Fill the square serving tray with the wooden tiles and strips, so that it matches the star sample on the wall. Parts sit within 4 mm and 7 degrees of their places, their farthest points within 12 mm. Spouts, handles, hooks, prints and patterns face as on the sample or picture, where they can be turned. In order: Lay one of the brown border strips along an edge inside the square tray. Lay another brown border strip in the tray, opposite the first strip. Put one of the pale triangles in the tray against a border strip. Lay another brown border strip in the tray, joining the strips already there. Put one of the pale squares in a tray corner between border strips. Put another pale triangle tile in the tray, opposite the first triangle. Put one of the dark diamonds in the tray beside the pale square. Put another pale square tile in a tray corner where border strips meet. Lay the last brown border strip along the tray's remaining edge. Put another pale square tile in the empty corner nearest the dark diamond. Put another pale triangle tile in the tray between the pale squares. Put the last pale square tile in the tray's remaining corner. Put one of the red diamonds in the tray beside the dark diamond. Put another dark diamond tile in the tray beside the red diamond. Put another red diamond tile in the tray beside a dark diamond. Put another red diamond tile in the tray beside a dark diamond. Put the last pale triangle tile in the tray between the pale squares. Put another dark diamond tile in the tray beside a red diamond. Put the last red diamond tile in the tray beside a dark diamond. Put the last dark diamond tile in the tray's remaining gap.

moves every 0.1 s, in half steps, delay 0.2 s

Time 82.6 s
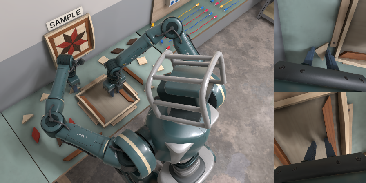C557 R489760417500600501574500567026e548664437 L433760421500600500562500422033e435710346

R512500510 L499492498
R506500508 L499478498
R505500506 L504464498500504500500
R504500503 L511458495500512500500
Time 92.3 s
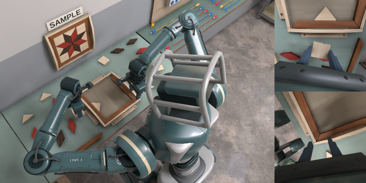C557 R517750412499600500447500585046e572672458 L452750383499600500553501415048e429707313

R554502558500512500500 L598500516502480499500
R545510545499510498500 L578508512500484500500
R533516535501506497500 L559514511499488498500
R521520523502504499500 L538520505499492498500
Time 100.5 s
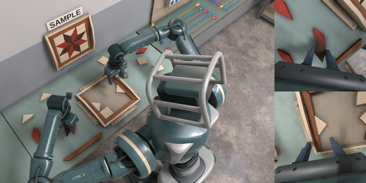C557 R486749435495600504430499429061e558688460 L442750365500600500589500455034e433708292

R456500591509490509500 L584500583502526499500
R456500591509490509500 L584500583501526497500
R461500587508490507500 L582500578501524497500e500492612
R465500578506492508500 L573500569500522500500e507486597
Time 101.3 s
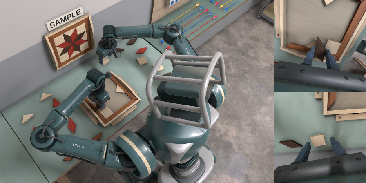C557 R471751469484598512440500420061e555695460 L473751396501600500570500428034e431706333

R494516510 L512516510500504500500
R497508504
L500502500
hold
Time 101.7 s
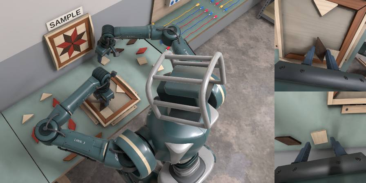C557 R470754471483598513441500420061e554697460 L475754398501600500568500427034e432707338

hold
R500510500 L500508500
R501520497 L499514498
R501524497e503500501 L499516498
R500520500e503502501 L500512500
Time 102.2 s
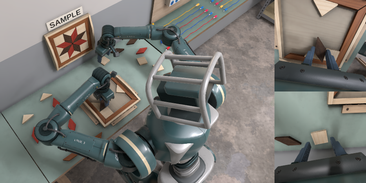C557 R470756471483598513440500420061e554698460 L475756398501600500568500427034e432708337

R500514500 L500510500
R500512500 L500510500
L498506496
L497502495
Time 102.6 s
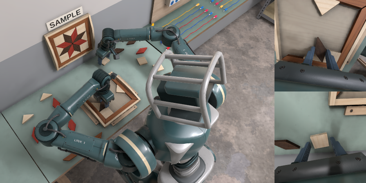C557 R470759471483598513440500420061e554699460 L475758398501600500568500427034e432709337

L497500495
hold
hold
hold
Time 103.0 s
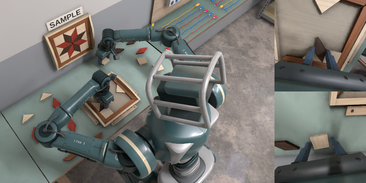C557 R470759471483598513440500420061e554699460 L475758397501600500568500427034e432709336

R500500500500500500480 L500500500500500500510
L500500500500500500506
hold
hold
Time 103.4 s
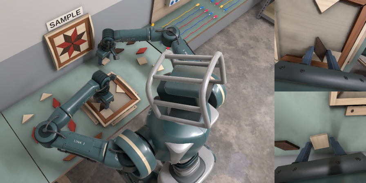C557 R470759471483598513440500420049e554699460 L475758397501600500568500427040e432709336

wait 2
R500492500500500500492 L500492500
R500478500 L500478500
R503464492 L497466495
R510458479501502502500 L491460482
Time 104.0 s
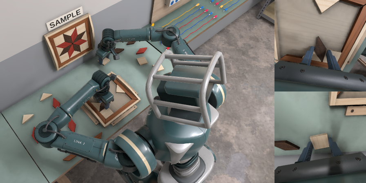C557 R470758471483598513440500420048e554698460 L475756397501600500568500427040e432708336

R520460459500504500500 L485468461500502500494
R529464438500506500500 L477482442
R541472417499508498500 L469496421
R550480399499508498500 L462500407
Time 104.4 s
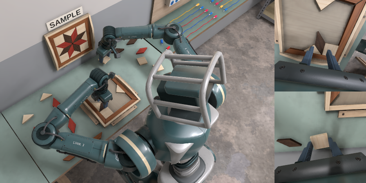C557 R473750465483598513439500421048e558693461 L473750392501600501567500426034e430706328

R555486387499510498500e521464498 L459500397498502501500
R558494384499510498500e513466494 L459500393
R558500384499510498500e502470490 L459500393500502500500
R558502384499510498500 L459500395500502500500
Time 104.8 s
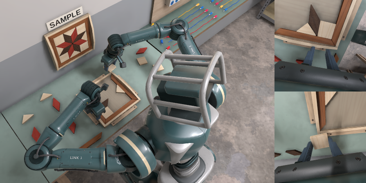C557 R483747444484598514434500425048e562685461 L465750372500600500567500425034e430707303

R553504388499510498500 L461500401498502501500
R548510400499508498500 L466500410498502501500
R540518419497506499500 L471506425
R531524437498506501500 L477514442
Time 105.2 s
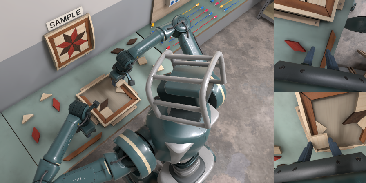C557 R494747421486598516429501430048e559681457 L457750351500600501565501424034e440709276

R522526455 L482520460
R514526470499502498500e480498488 L489520474498502501500
R507518483e489496492 L494516487
Re494500496 L497508495
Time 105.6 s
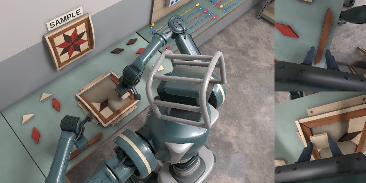C557 R500753408487598516426501432048e555681455 L452753339500600500565500424034e449709265

R500502500
L500500500
hold
R500504500 L501506502
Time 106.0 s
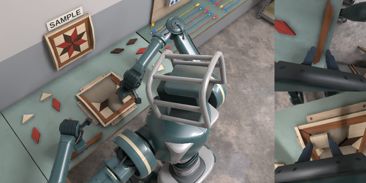C557 R501754407487598515426501432048e554681455 L452755338500600500565500424034e449709264

R500508500 L501516502502500499500
R500512500 L501524502
R500512500501500502500 L502524499
R500512500 L500518500
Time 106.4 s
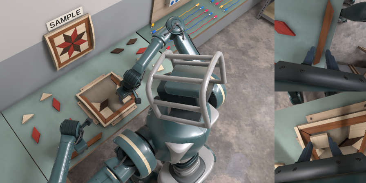C557 R501755407487598515426501433048e553682455 L452757339500600501565501424034e450709264

R500510500 L500514500
R503508501
R507504501
R507502501 L500500500
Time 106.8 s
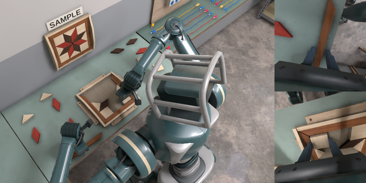C557 R501758407486598516426501433048e553683455 L452761339500600501565501424034e450709264

hold
hold
hold
R500500500500500500510 L500500500500500500480
R500500500500500500506
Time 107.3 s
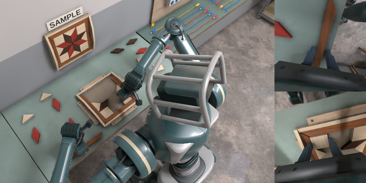C557 R502758408486598516426501433048e554683455 L452761339500600501565501424034e450709264

hold
hold
hold
L500500500500500500492
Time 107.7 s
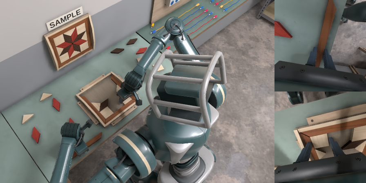C557 R502758408486598516426501433054e554683455 L452761339500600501565501424020e450709264

R500492500 L500492500
R501476502 L500478500
R502460504 L500466509
R504452504 L502458521
R512458514497504499500 L503462546
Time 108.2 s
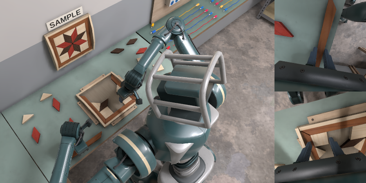C557 R502753408486598516426501432054e555681455 L452757339500600501565501424020e449709264

R524474530496506497500 L506470569500498500500
R539488552495508498507 L506482593
R556496566494510496500e589510538 L509492612500498500500e437492628
R566500579491514496500e607516538 L511500624500498500500e447488639
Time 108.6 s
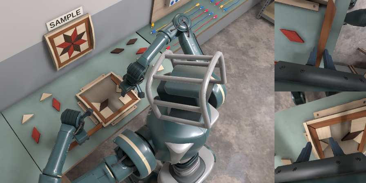C557 R508747415488598513423499436058e564679459 L453750355500600500565500424020e438709280

R573500587491516496500e620522534 L511500629
R575500592493516495500 L512500626
R578500593493516495500 L510500627503498501500
R577500591492516493500 L510502627
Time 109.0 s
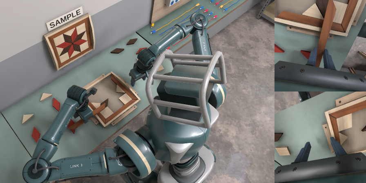C557 R521747431491599509417498444061e589684466 L455750378500600500566500425020e430707309

R577500591492516493500 L511502629502498499500
R571506587494516492500e597532489 L511500620
R565514579495514494500e580528485 L509500607
R555520564496512496500 L505502589501498502500
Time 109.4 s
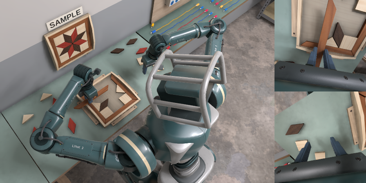C557 R537747450496600503412498453061e612692466 L457750404501600500567499426020e431707335

R543524550497510495500 L504504570
R530526537498506496500 L503510550
R518524522499504498500 L500516531
R510518511 L499516516502500499500
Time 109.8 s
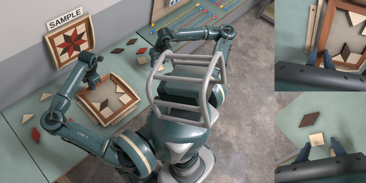C557 R547753461499600500408499460061e622697464 L459751421500600500568500426020e436706349

hold
hold
hold
R500512500 L500510500
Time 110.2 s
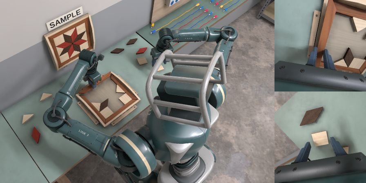C557 R548754462499600500408499460061e623699463 L459753422500600501568500427020e437707350

R500522500 L500520500
R500526500 L500520500
R500520500 L500514500
R499516498 L500512500
R500510500 L500510500
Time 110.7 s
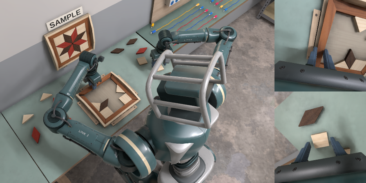C557 R548759462499600500408500460061e623700464 L459756422500600501568500427020e437709350

L500508500
R500502500
hold
hold
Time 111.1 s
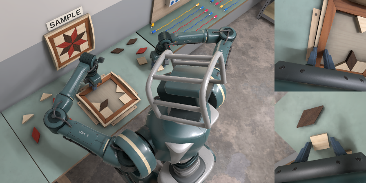C557 R548760462500600500408500460061e623700464 L459758422500600501568500426020e437710350

hold
R500500500500500500480 L501500502500500500510
L501500502500500500506
hold
hold
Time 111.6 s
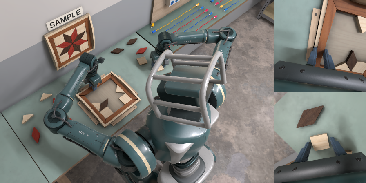C557 R548760462500600500408500460056e623700464 L459758422500600501568500427025e437710350

hold
hold
R500492500500500500492 L500492500
R500478500 L500478500
R492464497500504500500 L494466496
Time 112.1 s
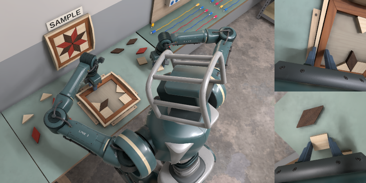C557 R548760462500600500408500460048e623700464 L459758422500600501568500427026e437710350

R479458488500508500500 L483462488
R458460474500516500500e454468512 L462468479500500500520
R436470463500526500500e429458515 L444484470
R415484451500534500500 L427498458500498500500
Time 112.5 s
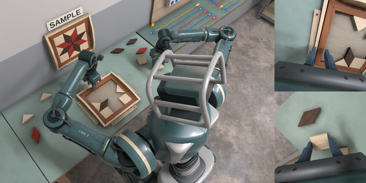C557 R545753460499600500407499464048e619696465 L456751421500600501568500426026e436707348

R398494439500540500500 L412502450
R387500431498544501500 L402500444500498500500
R382500430498548501500e363470495 L401500445
R382500430500548500500e364472483 L400500443500498500500
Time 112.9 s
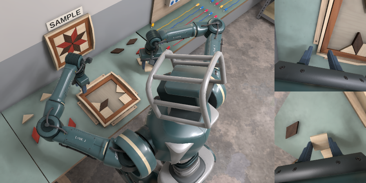C557 R524750448500600500400500493048e595689468 L438750410500600501569500427046e432707336

R383500431501548502500e367478471 L400500443
R384502431501546502500e373486461 L400500443
R383500431499546503500e378490449 L403502446498498501500
R383500431499548503500 L401500445
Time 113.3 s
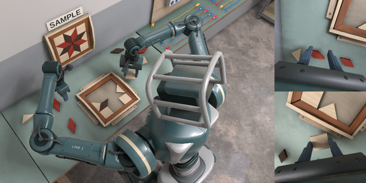C557 R499750433501600501404500527048e567684462 L417750398501600501569500428046e430707325

R384500433501548502500 L401500445500498500500
R389500435501544502500 L406500447
R399500441501540502500 L415500451501498502500
R417504455501534502500 L431504461
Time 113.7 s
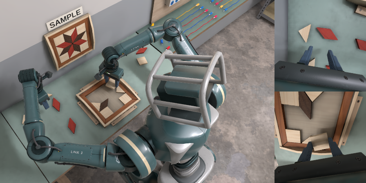C557 R478750421501600501416500554048e543684448 L399750388501600501570500429046e429707320

R436512465500526500500 L447512471
R454518476500518500500 L462520479498498501500
R470520486501512502500 L476522488
R486516494501508502500 L487518493
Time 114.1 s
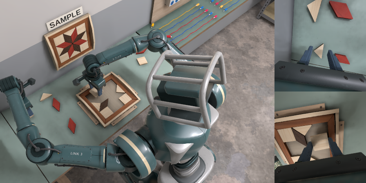C557 R461752411501600501430500572048e531688436 L385752379500600501571500430046e429708319

R495508498
hold
hold
hold
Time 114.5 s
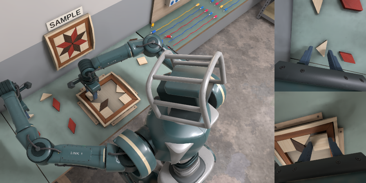C557 R459754410500600501433499574048e529690434 L383755378500600501571500430046e429709320

hold
R501506502 L499510498500490500500
R503512501498500501500 L499522494500480500500
R503514501 L499526494500484500500
R501512502 L501522497500492500500
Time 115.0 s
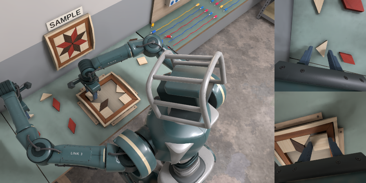C557 R459756410500600500433500574048e529690435 L383757378500600501577500436046e429710319

R498510501 L500516500
R497510499 L500512500
R495506498
R492502497
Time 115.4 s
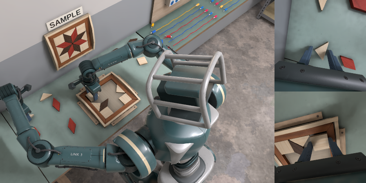C557 R459758410500600500433500574048e529692435 L383760378500600501578500437046e429711318

R493500499
hold
hold
hold
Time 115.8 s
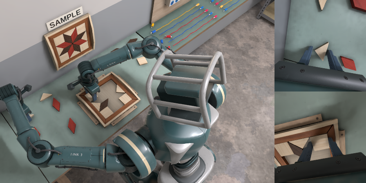C557 R458758410500600500433500574048e528692434 L383760378500600501578500437046e429711318

R500500500500500500510 L500500500500500500480
R500500500500500500506
hold
hold
hold
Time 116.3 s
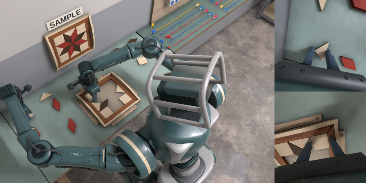C557 R458758410500600500433500574054e528692434 L383760378500600501578500437033e429711318

L500500500500500500492
R500492500 L500492500
R500478500 L500478500
R505466506 L507464501e501480497
R513458513500502500500 L522456504e499476494
R529466526500504500507 L544460507500502500500
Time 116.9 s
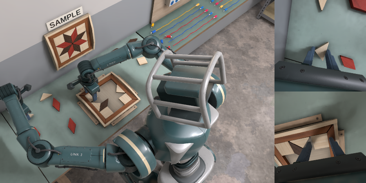C557 R458754410500600500433500574054e529690434 L384756378500600501578500437033e429709318

R542482539500506500500 L568472511
R556496554500510500500 L592484514500504500500
R566500565500512500500e565480559 L610492519
R574500572500512500500e574480559 L620498520499504498500
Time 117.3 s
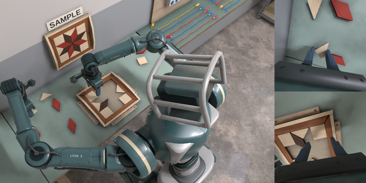C557 R465749416499600500435499576061e537686443 L394750379500600501577501437033e429707313

R577500573500512500500e580482556 L626502519499506498500
R578500575500512500500e581490553 L627502521499506498500
R577500573499512498500 L626500519499506498500
R577502573499512498500 L627500521
